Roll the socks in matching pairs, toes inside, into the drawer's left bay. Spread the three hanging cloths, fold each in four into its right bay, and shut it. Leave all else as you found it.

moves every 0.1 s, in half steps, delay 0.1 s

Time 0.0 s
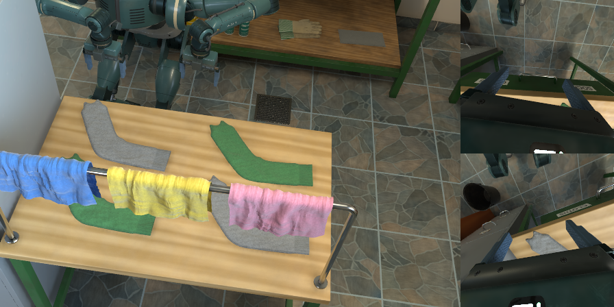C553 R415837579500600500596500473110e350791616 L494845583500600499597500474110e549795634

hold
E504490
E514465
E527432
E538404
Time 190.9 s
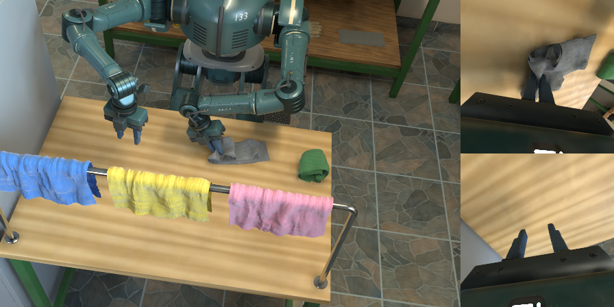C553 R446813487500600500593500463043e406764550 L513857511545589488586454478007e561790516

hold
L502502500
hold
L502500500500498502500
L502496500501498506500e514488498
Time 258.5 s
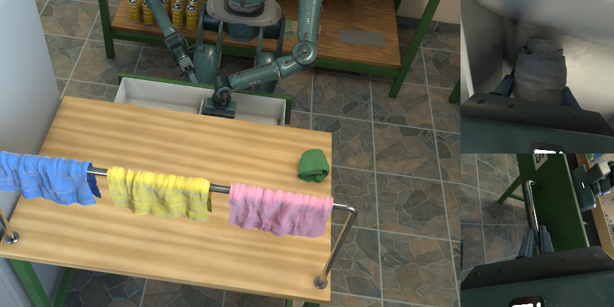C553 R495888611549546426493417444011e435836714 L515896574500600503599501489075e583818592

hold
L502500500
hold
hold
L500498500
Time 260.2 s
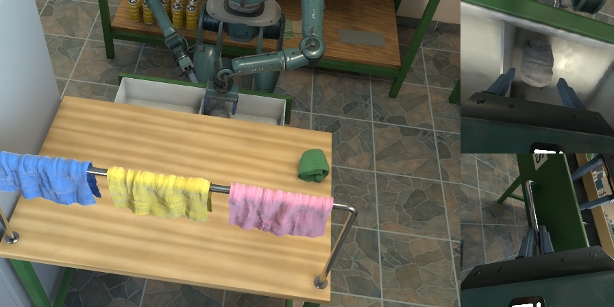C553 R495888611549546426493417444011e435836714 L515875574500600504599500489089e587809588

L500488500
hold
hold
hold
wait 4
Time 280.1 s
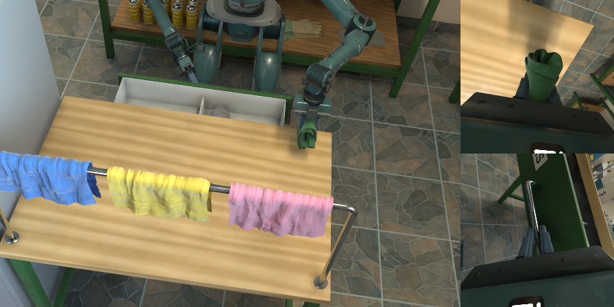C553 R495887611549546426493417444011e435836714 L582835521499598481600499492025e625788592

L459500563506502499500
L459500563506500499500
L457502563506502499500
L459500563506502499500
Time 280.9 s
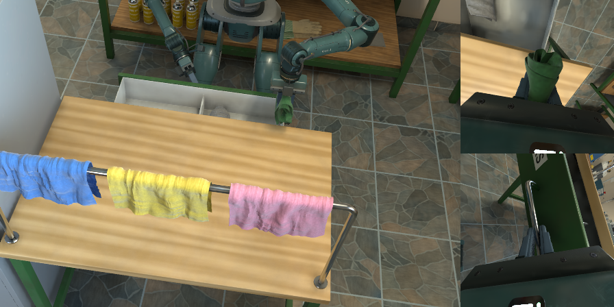C553 R495887611549546426493417444011e435836714 L565835547500599489599499489025e627789594

L472502556506500499500
L478506553506500499500
L480520553506500499500
L484536554506500499500
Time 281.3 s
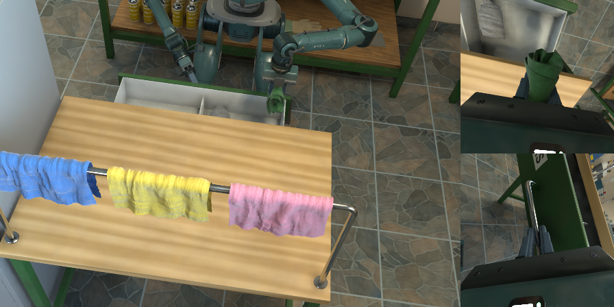C553 R495887611549546426493417444011e435836714 L559836558499600493599500489025e627789593

L486552550506500499500
L489562542506500499500
L493566529
L497564512502500502500
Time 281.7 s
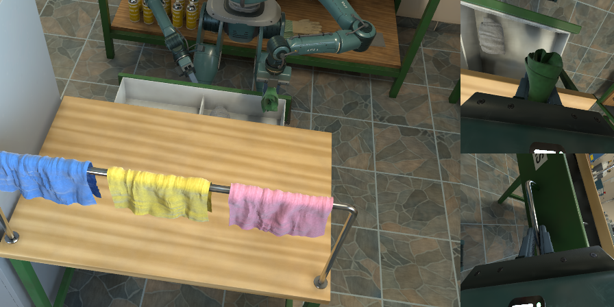C553 R495887611549546426493417444011e435836714 L556848568500600497599499489025e627795594

L498562504502500502500
L500562500e496518502
L500566500e494520503
L500566500
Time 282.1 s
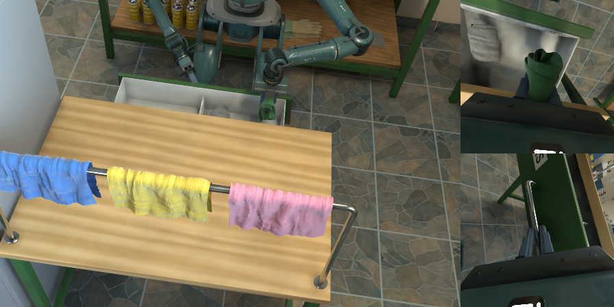C553 R495887611549546426493417444011e435836714 L556861569500600498599500489025e626800595

L500566500
L500564500
L498550500
L498532500
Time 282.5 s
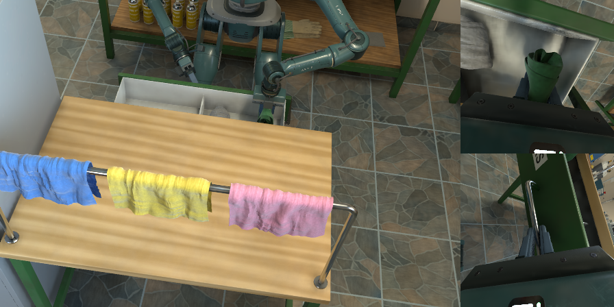C553 R495887611549546426493417444011e435836714 L556875569500600499599500489025e625806596

L500514500
hold
hold
L500500500
hold
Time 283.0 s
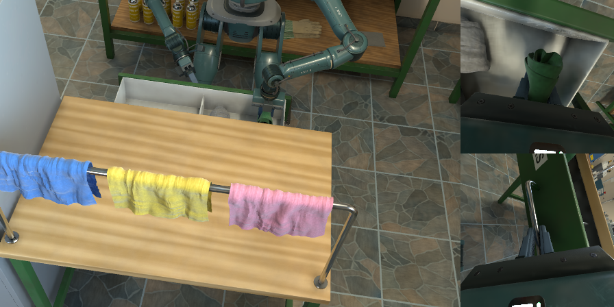C553 R495887611549546426493417444011e435836714 L556878569500600498599500489025e624808597

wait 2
L500502500
L500506500
L500510500
L498510500
L498510498
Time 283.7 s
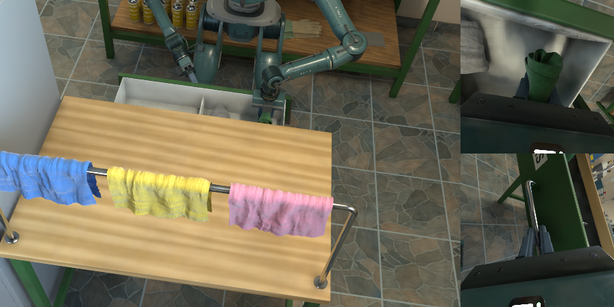C553 R495887611549546426493417444011e435836714 L556879569500600498599500489025e624809597

L498512498
L498512500
L498510502
L496510500
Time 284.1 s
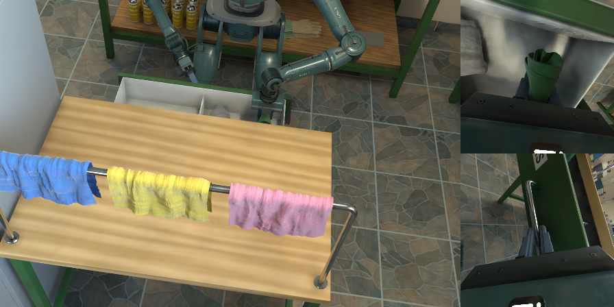C553 R495887611549546426493417444011e435836714 L556882569500600498599500489025e623810597

L496512500
L496512500500502500500
L498510500
L496510498
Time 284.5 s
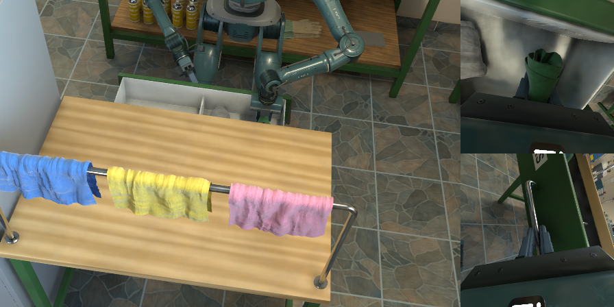C553 R495887611549546426493417444011e435836714 L555884569500600498599500488025e622811597

L496510500
L494510501
L494510501
L492510501
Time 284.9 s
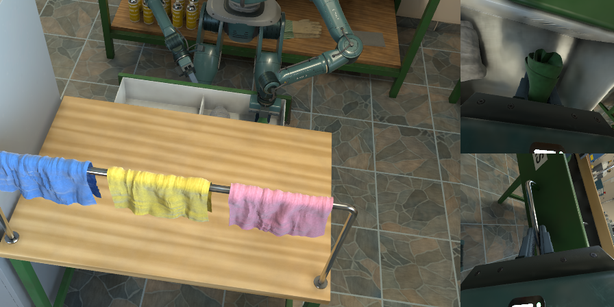C553 R495887611549546426493417444011e435836714 L554886569500600498599500488025e621813597

L492508501
L492508501
L492508501
L492508501
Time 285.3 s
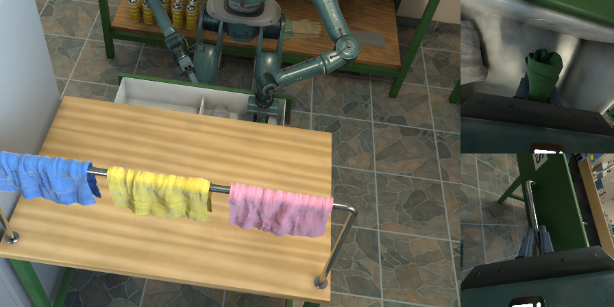C553 R495887611549546426493417444011e435836714 L552888569500600498599500488025e620814597

L490508501
L490508501
L490506501
L492506501
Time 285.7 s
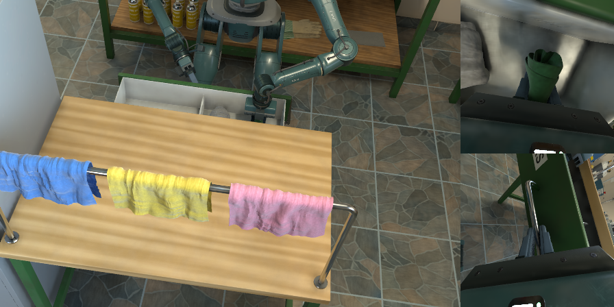C553 R495887611549546426493417444011e435836714 L550890569500600498599500488025e618815596

L490506501
L490506501
L490506501
L492508501
